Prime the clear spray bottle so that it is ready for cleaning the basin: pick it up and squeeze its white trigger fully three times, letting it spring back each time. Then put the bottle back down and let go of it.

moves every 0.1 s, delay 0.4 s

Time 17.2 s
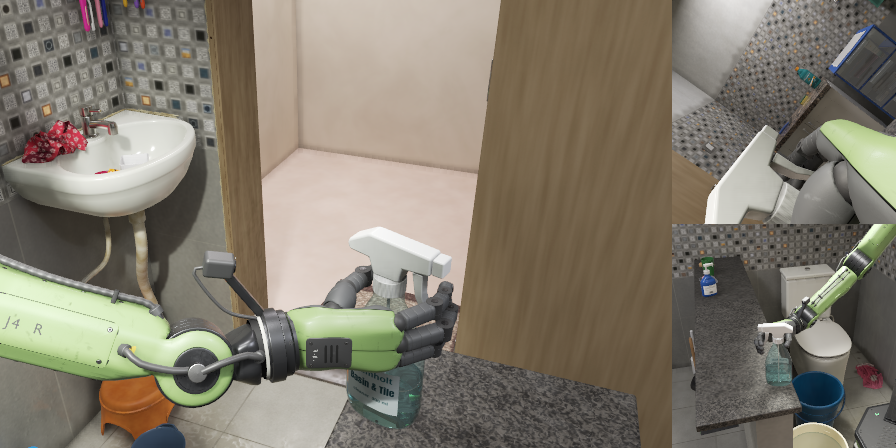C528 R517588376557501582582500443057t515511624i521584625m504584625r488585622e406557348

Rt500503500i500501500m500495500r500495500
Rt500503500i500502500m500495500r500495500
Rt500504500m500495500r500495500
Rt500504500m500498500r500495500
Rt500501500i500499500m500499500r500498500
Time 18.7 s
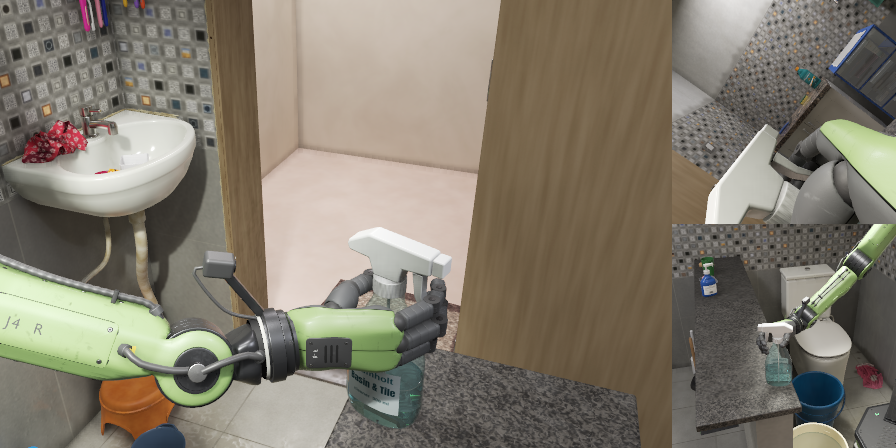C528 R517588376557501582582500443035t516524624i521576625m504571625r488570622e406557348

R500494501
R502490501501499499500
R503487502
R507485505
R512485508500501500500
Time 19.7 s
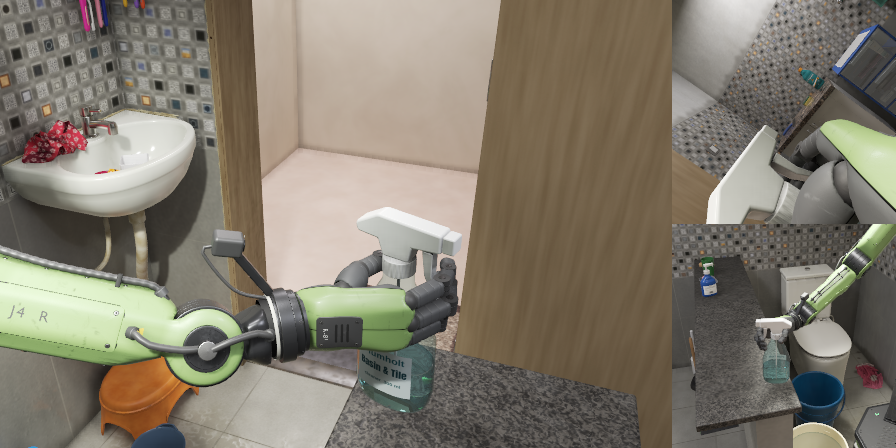C528 R520582378557500582582500443034t515524624i521575625m504570625r488570622e407556348

hold
hold
hold
hold
hold
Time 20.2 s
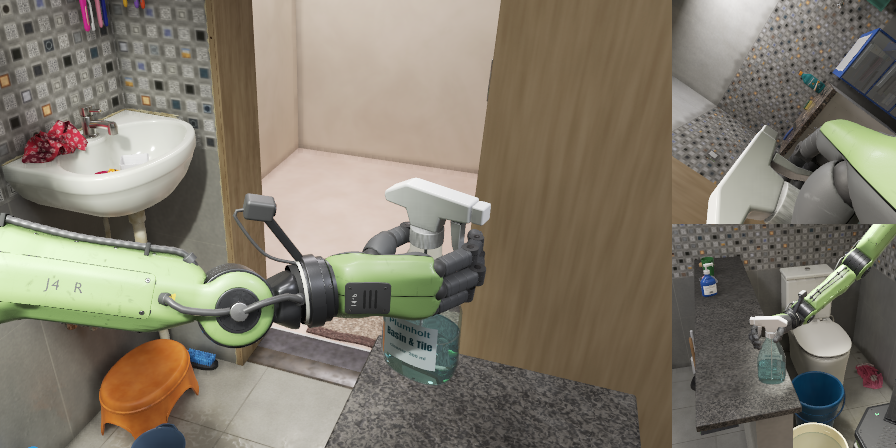C528 R527577381559499581581500441034t515524624i521575625m504570625r488570622e410555351

hold
hold
Rt502512498i499493499
Rt503521495i499488498m500494499
Rt504524493i499486497m500493498
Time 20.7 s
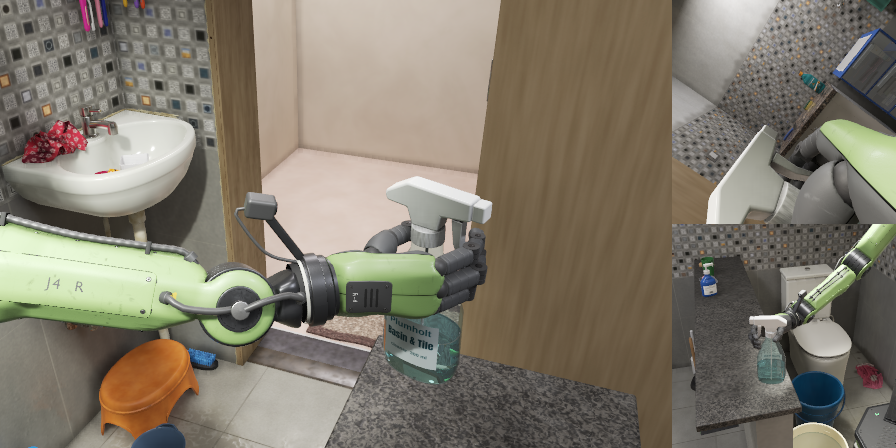C528 R527576381559499581581500441034t515524624i521575625m504570625r488570622e410555351

Rt503523493i500484497m500491498r500498500
Ri500483497m500492498r500497500
Ri500484497
Rm500496499
hold
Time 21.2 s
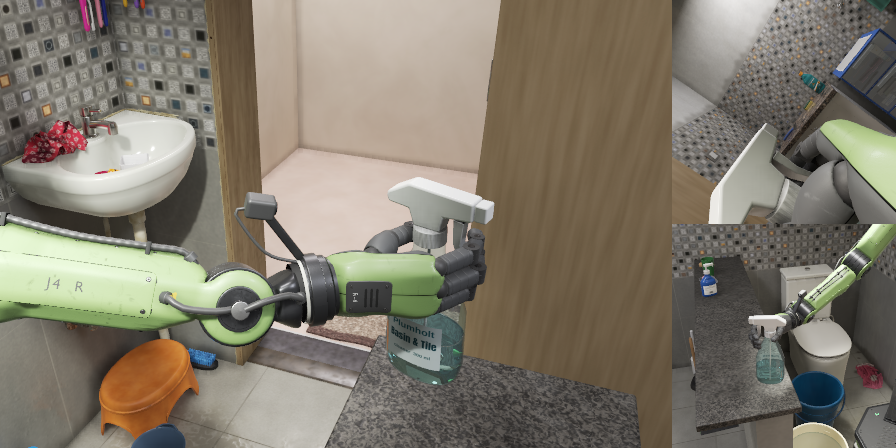C528 R527576381559499581581500441026t515529623i520574625m504568624r488570622e410555351

hold
Rt504525491i499482496m500495499
Rt505526490i499481495
Rt505528489i499479494m501493498r500498500
Ri500479494r500497500
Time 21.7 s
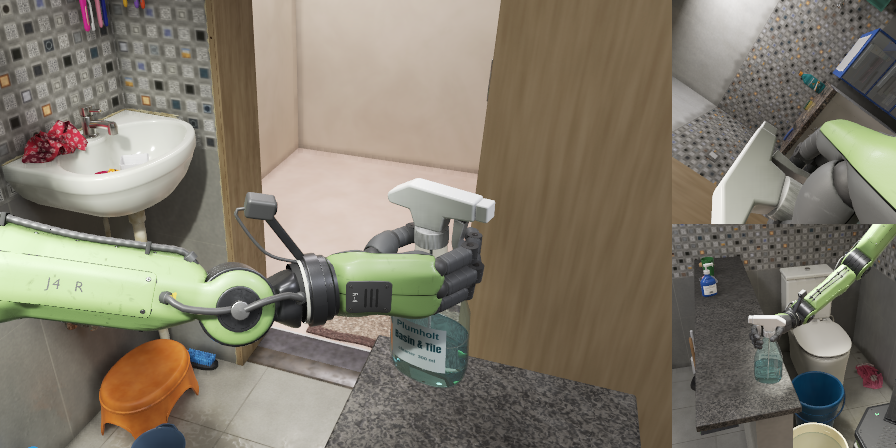C528 R527576381559499581581500441020t515531622i521571624m504563623r488567622e410555351

hold
hold
Rr500494498
hold
hold
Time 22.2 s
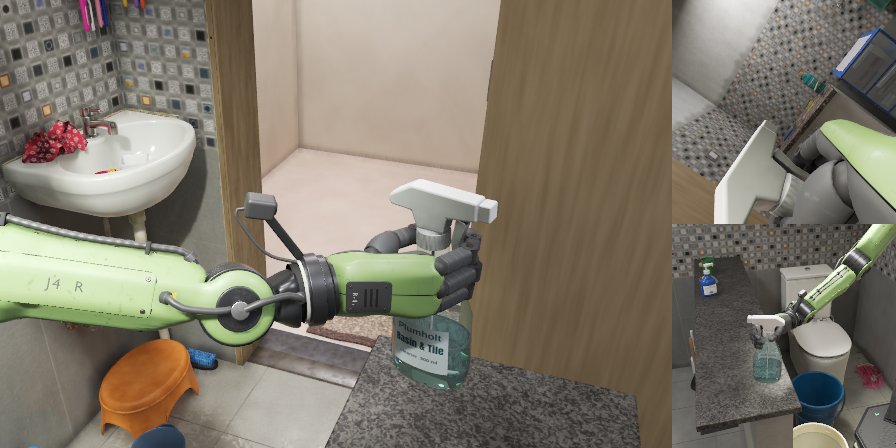C528 R527576381559499581581500441015t515535621i520569624m504560623r488565622e410555351

Rt503519494i500486497m500499501r500498500
Rt502511497i500490499m499502502r500499500
Rt502505500i500494500m499503502r500501500
Rt502503500i500495500m500503501
Rt502503500i500495499
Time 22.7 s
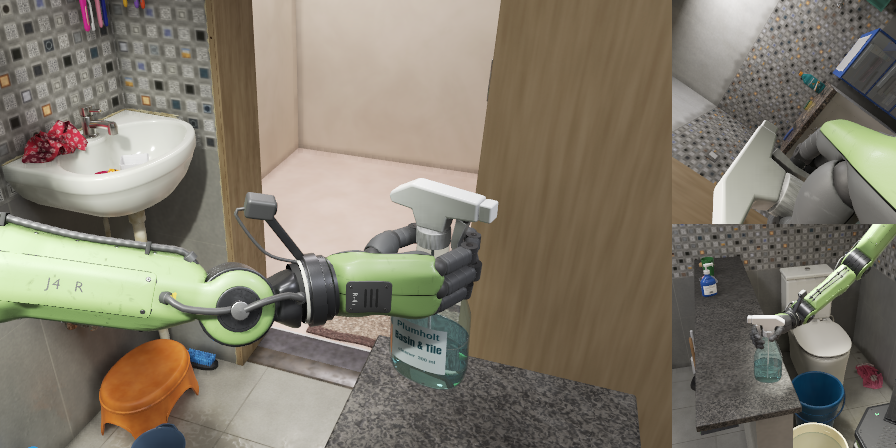C528 R527576381559499581581500441015t516534621i521569624m505560622r488562621e410555351

Rt502504500i500495500m500499500
Rt501505500i499496500r500501501
Rt501506500i500497500
Rt501506499m500498499
hold
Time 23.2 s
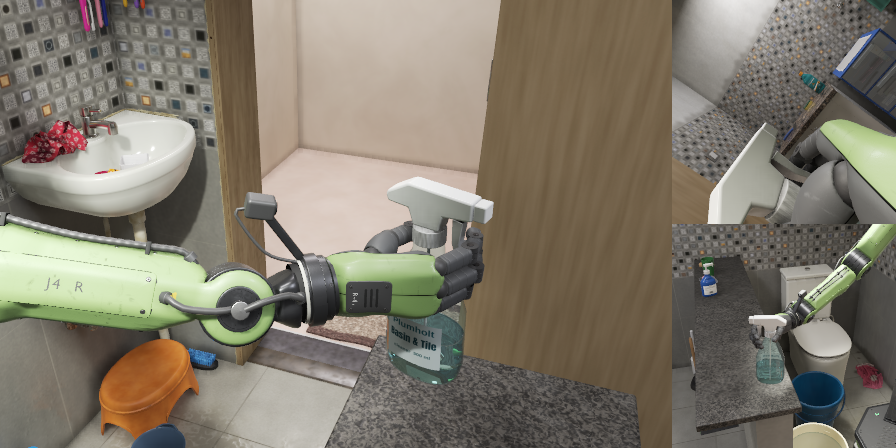C528 R527576381559499581581500441030t515525624i521573625m504567626r488563621e410555351

Rt501507499i500497500r500499500
Rt501507499
Rt501506500
hold
hold
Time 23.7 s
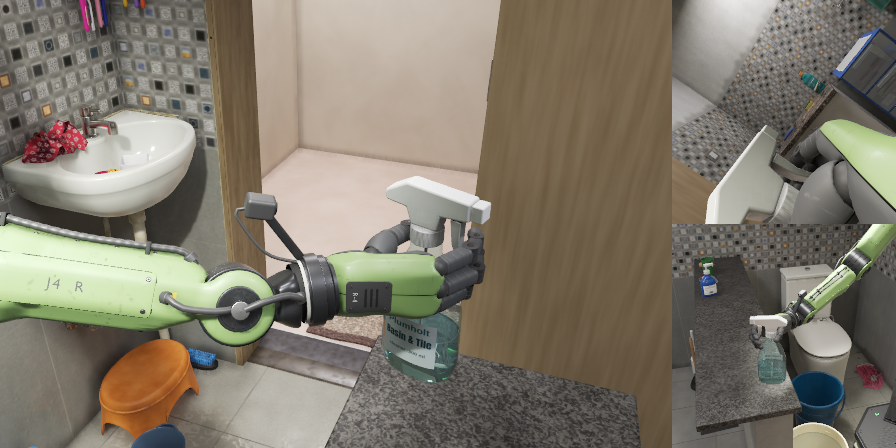C528 R527576381559499581581500441036t515521625i521574625m504569626r488564622e410555351

hold
hold
Rt502517497i500493499m500495499r500499500
Rt504530492i500486497m500492498r500498499
Rt505541485i499478494m501487496r500497499
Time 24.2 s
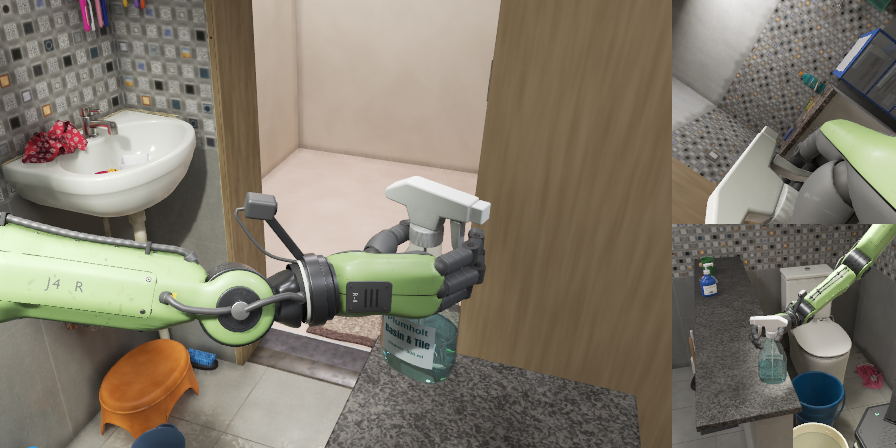C528 R527576381559499581581500441038t514519625i521575626m504569626r488563622e410555351

Rt505537485i499476493m501487495
Rt504528488i499477493m500489496r500498499
Rt504524490i500479494m500495498r500495498
Rm500497499r500494498
Rt504525490i500481496m500498500
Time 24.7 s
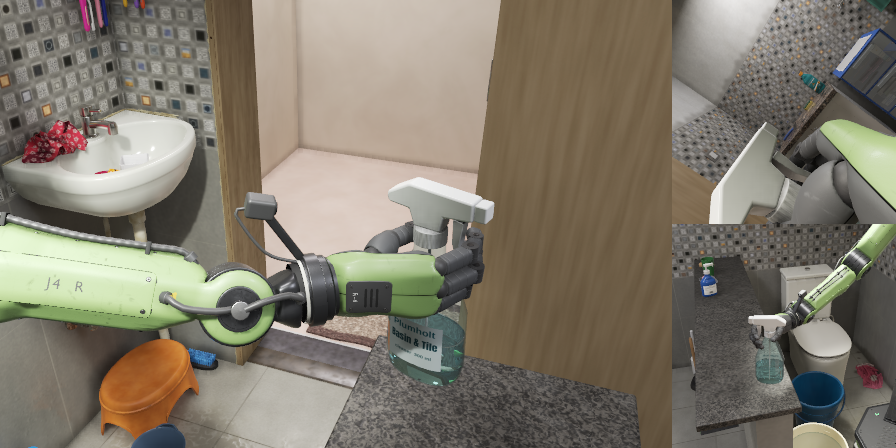C528 R527576381559499581581500441021t515532622i521572625m504565625r488562621e410555351

hold
hold
hold
Rt502519493i500485496m500499499r500499500
Rt501511497i500490498m500501500
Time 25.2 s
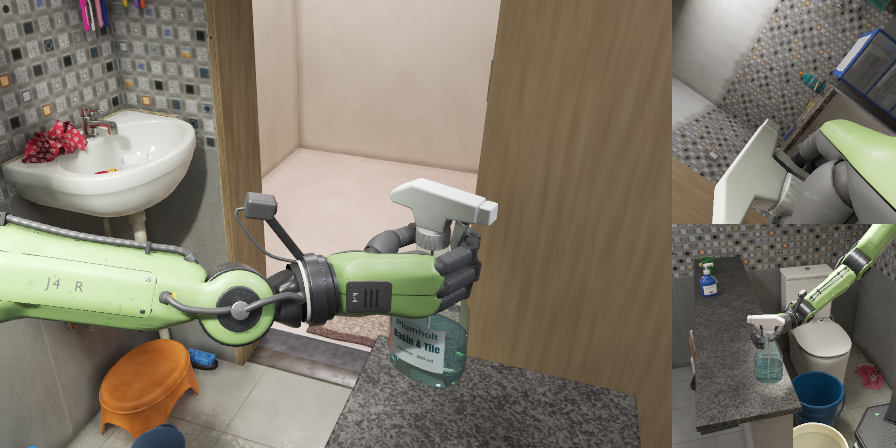C528 R527576381559499581581500441014t516534622i521568623m504559623r488561620e410555351

Rt500505499i500494499m500503501r500501500
Rt501503501i500495500m500503502
Rt502503500i500496500r500502501
Rt502504500i500496500m500499500
Rt502506499i500496500
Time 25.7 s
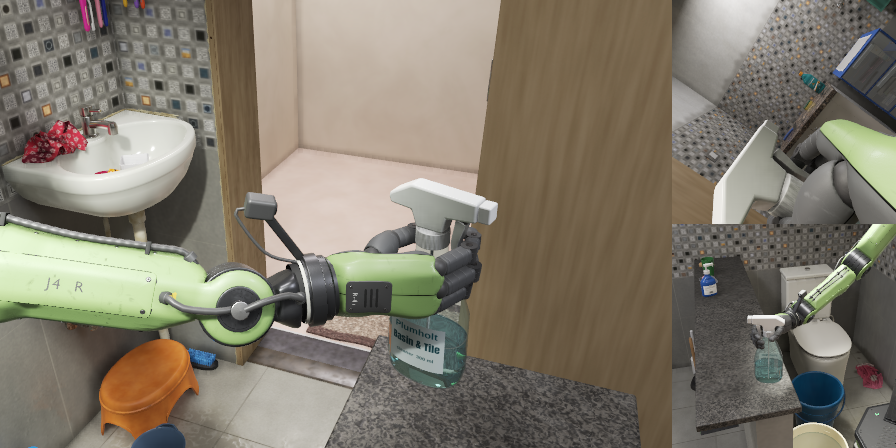C528 R527576381559499581581500441018t515532622i521570624m504561623r488561621e410555351

Rt501505500i500497500m500498499
hold
Rt501506499
Rt502507499i500497499r500501500
Rt502507499
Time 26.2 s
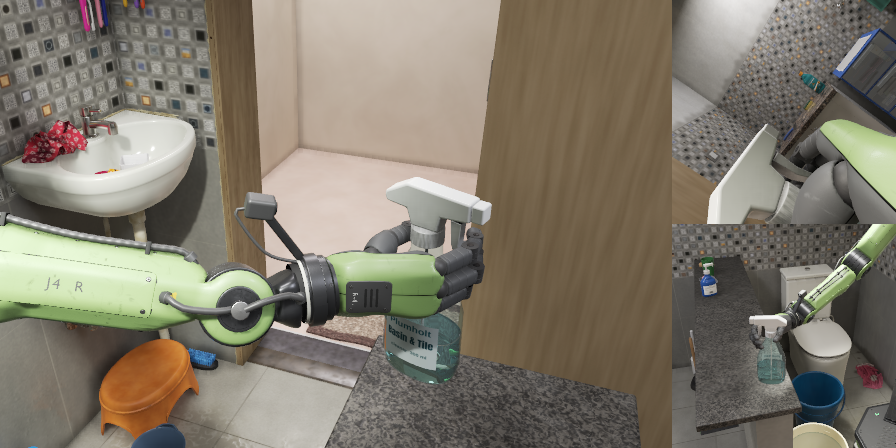C528 R527576381559499581581500441033t514523624i521573625m504568626r488563621e410555351

Rt502506500i500497500
hold
hold
Ri500497500
Rt501510498i500496499
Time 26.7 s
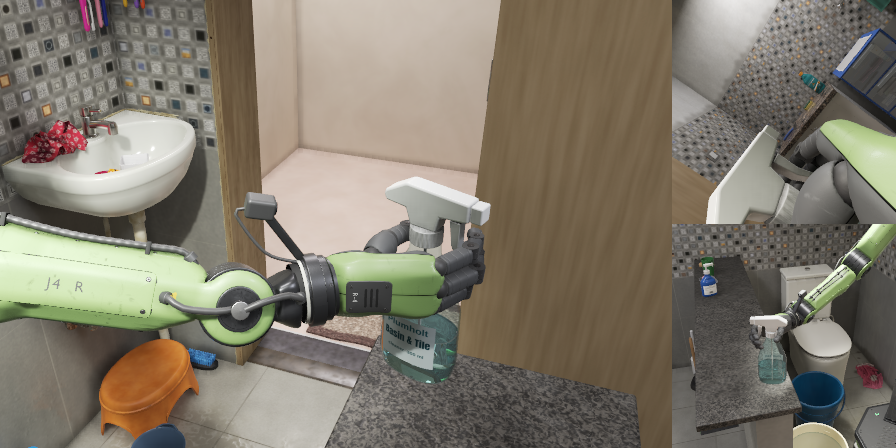C528 R527576381559499581581500441035t515521624i521574625m504569626r488563621e410555351

Rt502522495i500491498m501494498r500498500
Rt504534490i499483497m501490497r500497499
Rt505541484i499478494m501487495r500495498
Rt505533487i499477494m500488496r500498499
Rt505526489i499477493r500498500
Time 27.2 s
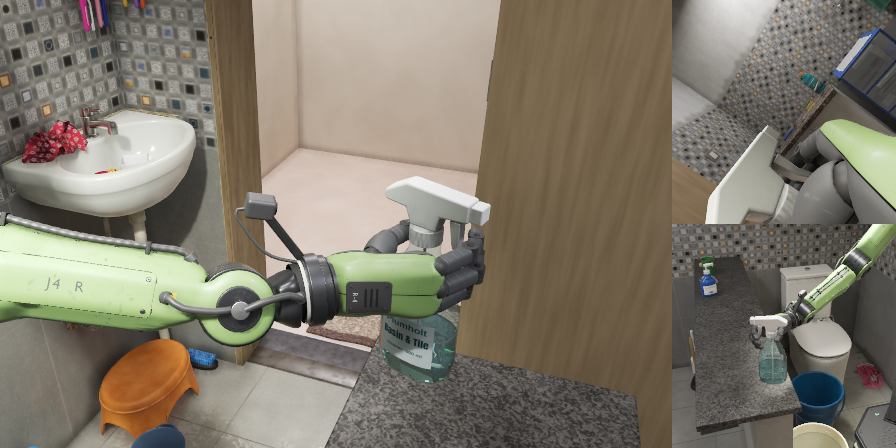C528 R527576381559499581581500441037t515519625i521574626m504569626r487564621e410555351

Rt504524490i500479494m500497499r501495499
Rt504524490
Ri500481495m500498500r500498499
hold
hold
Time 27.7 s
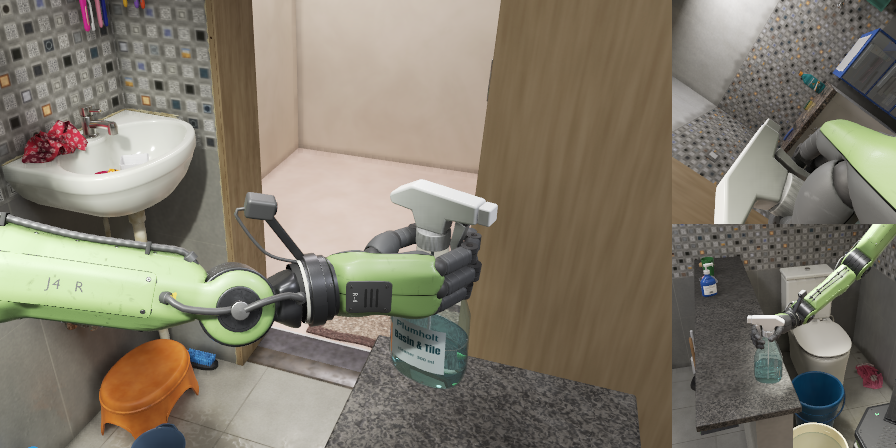C528 R527576381559499581581500441013t515535621i520569624m504559622r487562621e410555351

hold
Rt503522491i500484496m500498499
Rt502514496i501488498m500501500r500499500
Rt501506499i501493500m500503501r501500500
Rt501503500i501495500m500504501
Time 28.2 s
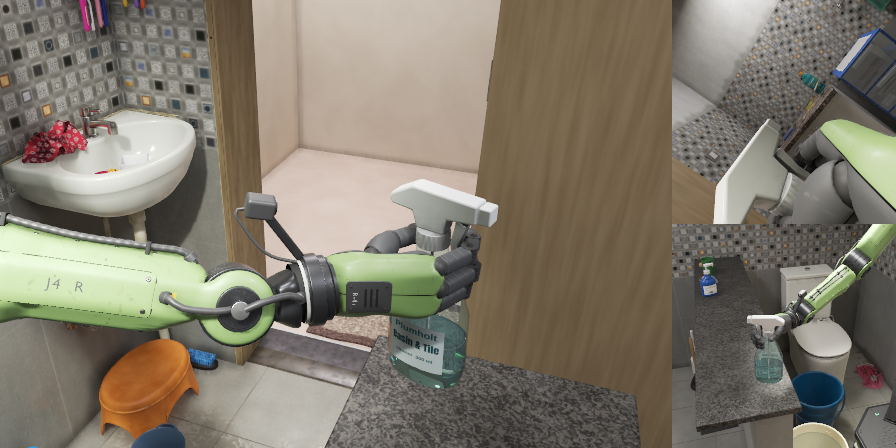C528 R527576381559499581581500441014t515535621i520569624m504559623r488561620e410555351

Rt502503500i500496500m500502501r500501500
Rt502504500r499502501
Rt502505500i499496500
Rt502505500i499496500m500498500
Rt502506500i500497500r500501500
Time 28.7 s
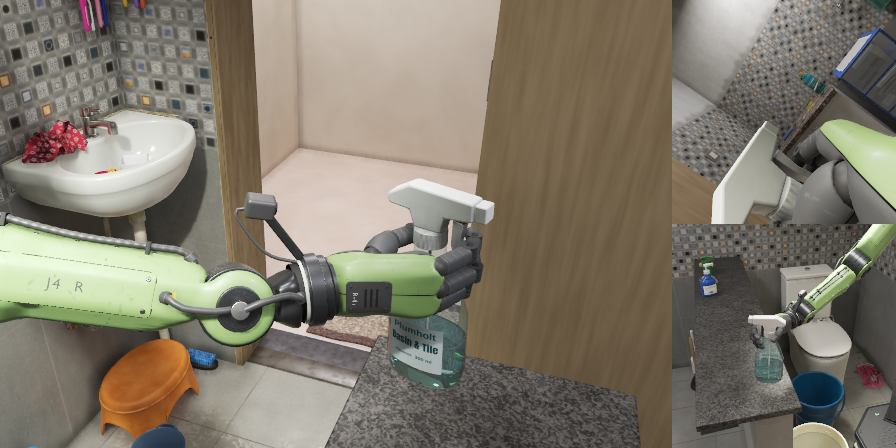C528 R527576381559499581581500441025t514528623i521572625m504564625r488561620e410555351

Rt502506500m500498500
Rt501506499
Ri500497500
hold
hold
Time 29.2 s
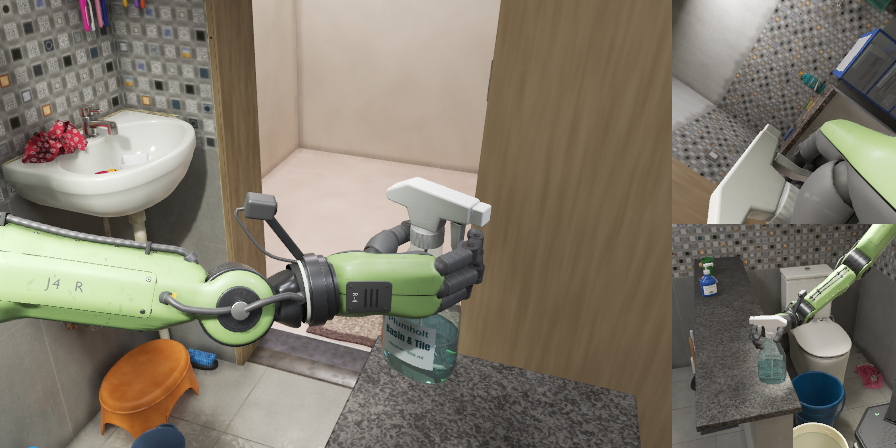C528 R527576381559499581581500441034t514521625i520574626m504568626r487563621e410555351

R500502500t502508499
R500507500499501500500t502513498i500494499m501496498
R501513499
R501518499500501501500t502513498
R500518500500501501500i500494499
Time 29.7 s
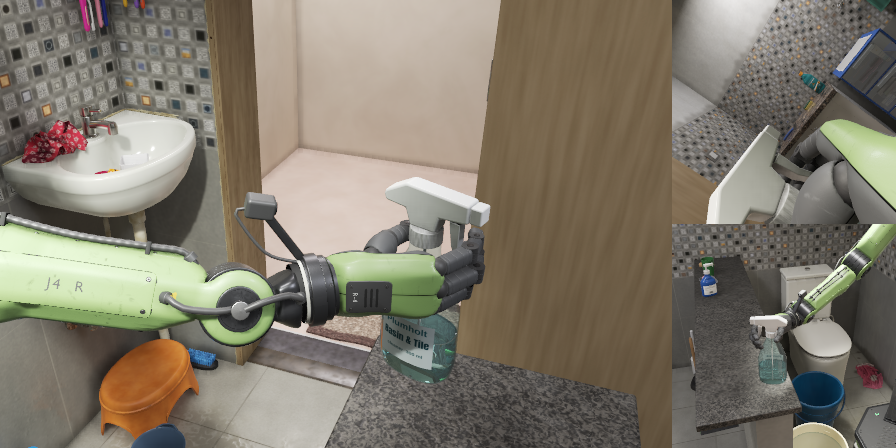C528 R527576381559499581581500441036t514520625i521574626m504568626r487563621e410555351

R499514501
R498510501
R498508501
R499506501
R499504501500500500500
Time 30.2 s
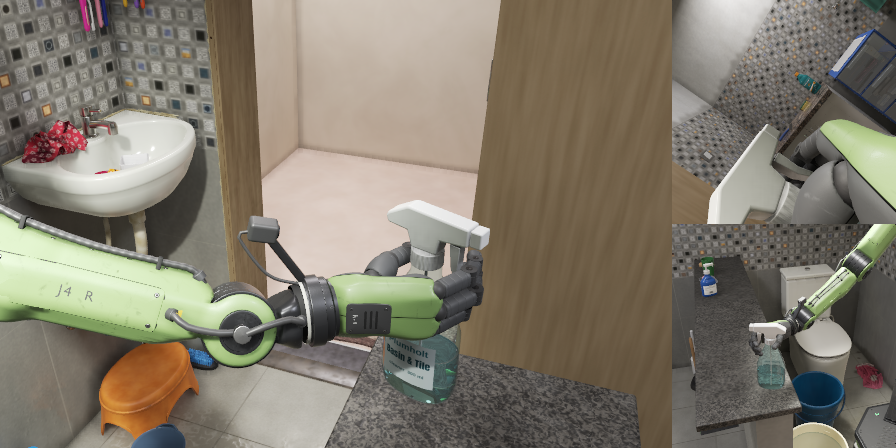C528 R527583381560500580580500440032t514523624i521574625m504567625r487563621e413555355

hold
hold
R499500500499500501500
hold
hold
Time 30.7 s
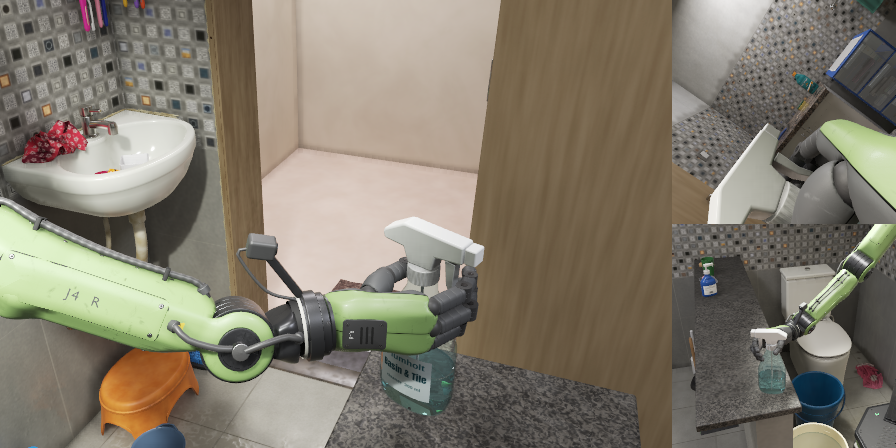C528 R527587381561500579579500439031t515524624i521573625m504567625r487563621e415554358

Rt502507499i500495500
R500500500t501502500i500498500m500499500
Rt500499500i500501500m500501500r500501500
Rt500498500i500502500m500502500r500503500
Rt500499500i500503500m500502500r500504500
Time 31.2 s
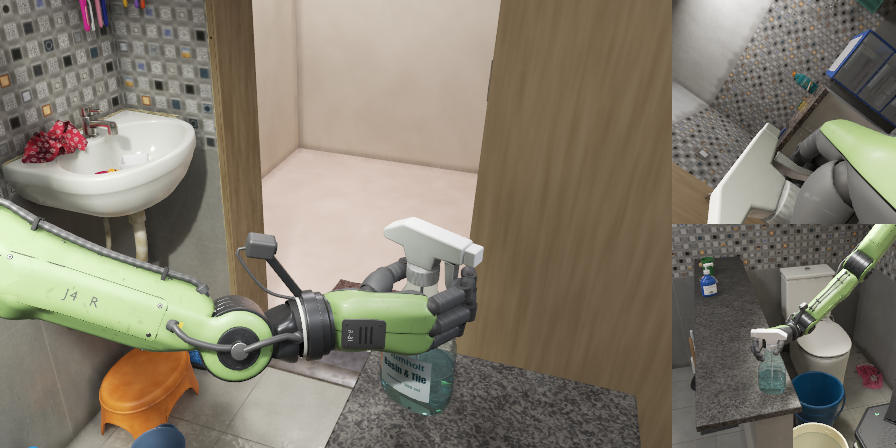C528 R526588381561501579579500439031t515524624i521573625m505567625r487563621e415554357

Rt500498500i500503500m500503500r500505500
R500500499t500489500i500512500m500513500r500519500
Rt500478500i500519500m500523499r500520501
Rt500472499i500523499m500524500r500528501
R499500500m500524499r500526500
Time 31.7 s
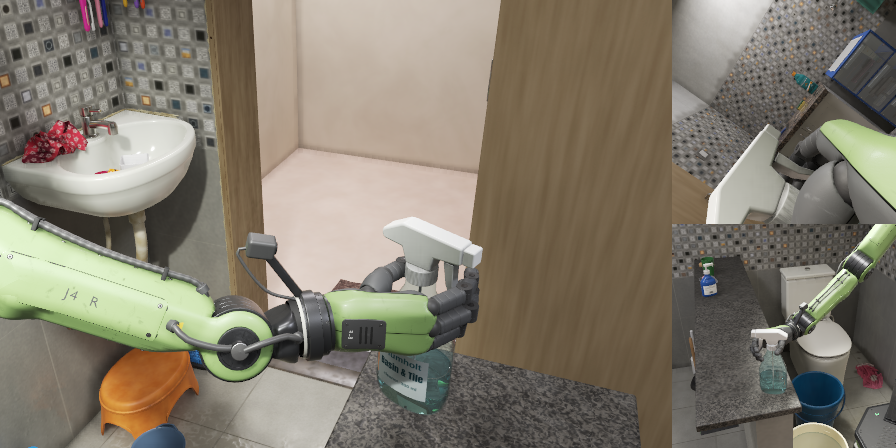C528 R527588381561501579579500439039t515519624i521577625m505571625r487566621e415554357

Rt500488498
Ri500504499m500508500
hold
R499499499
R498500496
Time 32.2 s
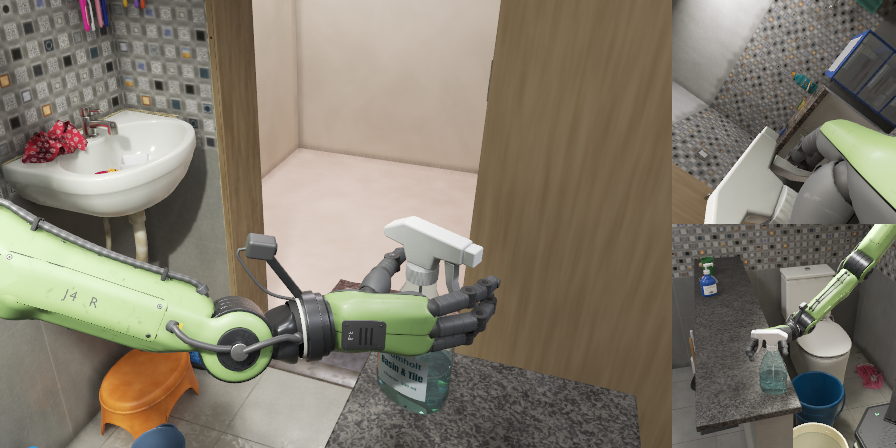C528 R526588381561501579579500439093t515492624i522602625m504598626r487597623e415554357

R496500493
R493501489500499500500
R491500486
R487498480500498500500
R484496474500497500500
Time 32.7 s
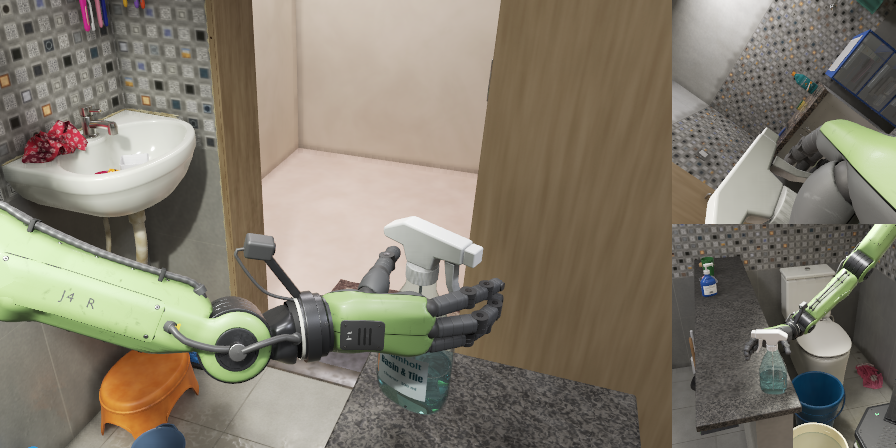C528 R526587380561501579579500439096t515488623i522605624m504606626r487606622e414555356

R482492472500497500500
R483487473500496501500
R483483475500495502500
R483482479500495502500
R485484485500495502500
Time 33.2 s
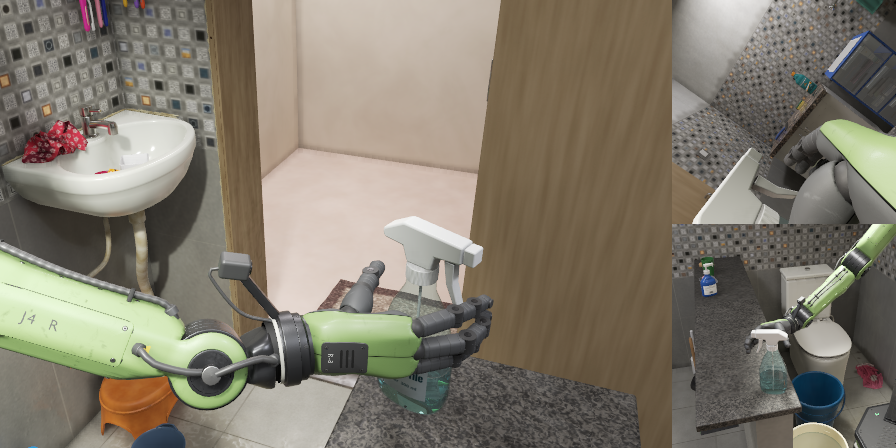C528 R521587372559501581581500441096t515488623i522605624m504606626r487606622e409555348

R488488491500495501500
R493493496500497501500
hold
hold
hold
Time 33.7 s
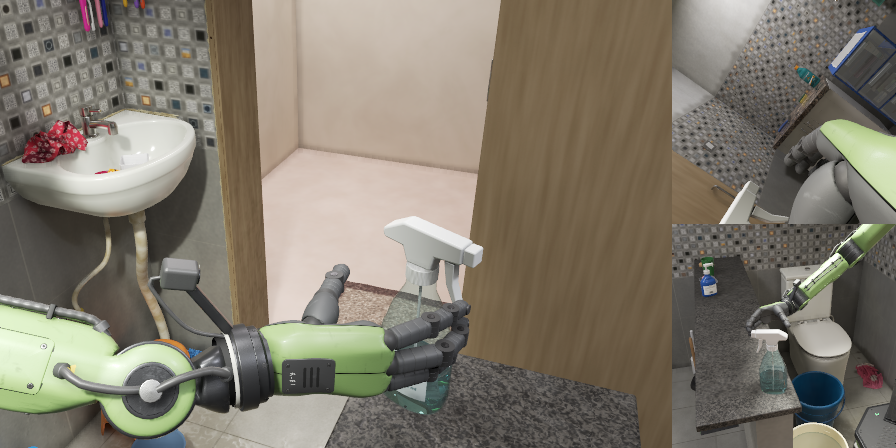C528 R512580360552503585585503448096t515488623i522605624m504606626r487606622e400551331

hold
hold
hold
hold
hold
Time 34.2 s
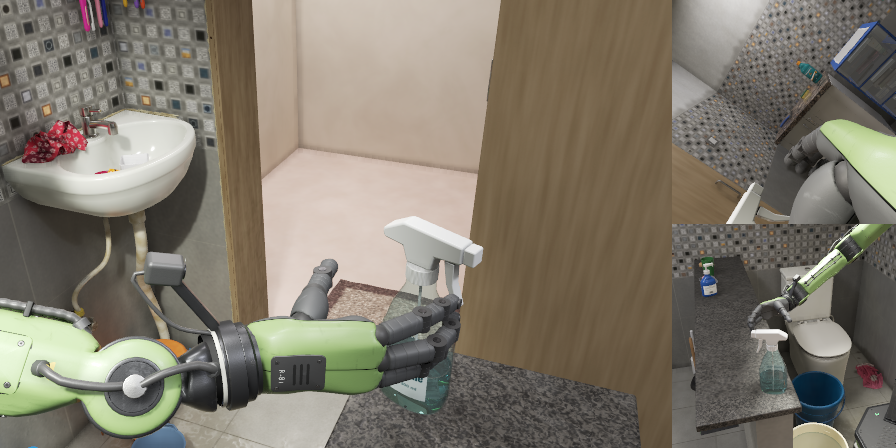C528 R510578359550504586586503450096t515488623i522605624m504606626r487606622e398549328

hold
hold
hold
hold
hold
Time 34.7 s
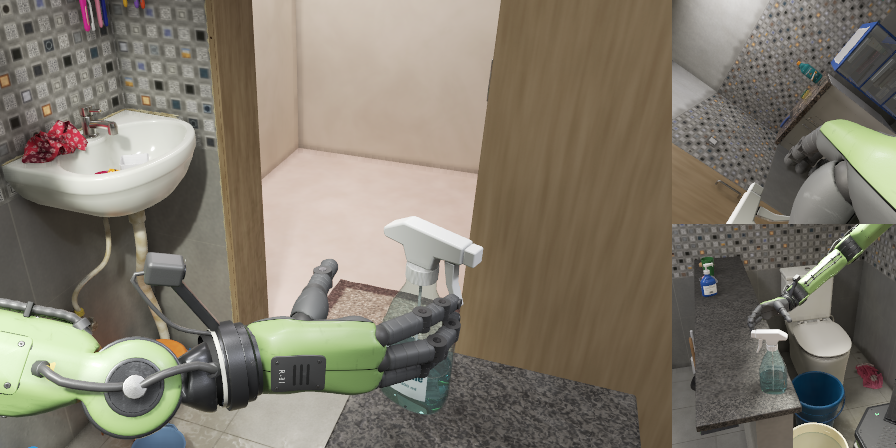C528 R510578359550503586586503450096t515488623i522605624m504606626r487606622e398549328

hold
hold
hold
hold
hold
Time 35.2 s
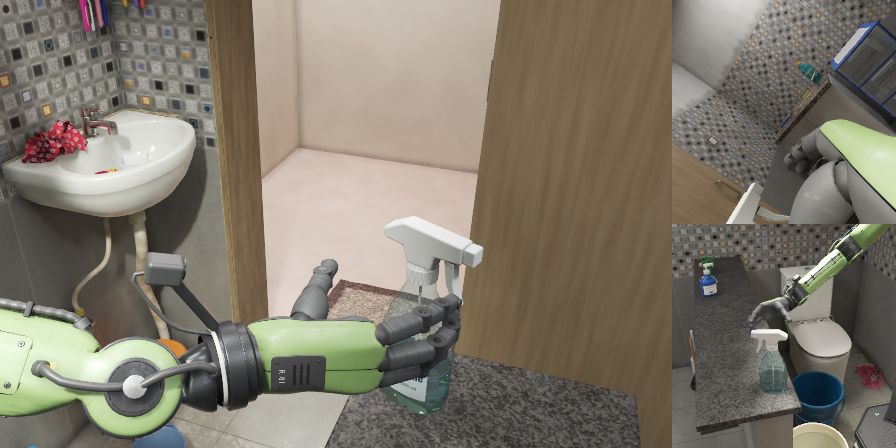C528 R510578359550503586586503450096t515488623i522605624m504606626r487606622e398549328

done
